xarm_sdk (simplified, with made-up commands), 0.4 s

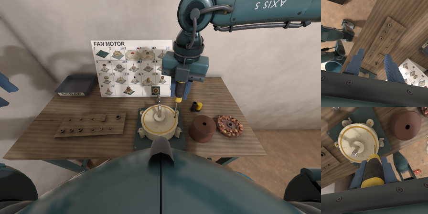R 375 -60 238, -3 2 -100, -28 -96 -1, 29. L 311 389 297, 0 0 -100, 94 34 0, 44. Base. Head 0 50. Camera 106 0 492, 64 0 -77, 0 -100 0
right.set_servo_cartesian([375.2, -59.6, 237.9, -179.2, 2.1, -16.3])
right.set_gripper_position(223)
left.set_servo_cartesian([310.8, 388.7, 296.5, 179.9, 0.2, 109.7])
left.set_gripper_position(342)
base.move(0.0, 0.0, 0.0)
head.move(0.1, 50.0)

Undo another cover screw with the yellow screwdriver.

right.set_servo_cartesian([390.0, -50.3, 237.5, -179.9, 2.9, -53.0])
right.set_gripper_position(3)
left.set_servo_cartesian([310.7, 388.7, 296.2, 179.9, 0.2, 109.7])
base.move(0.1, -0.1, 0.0)
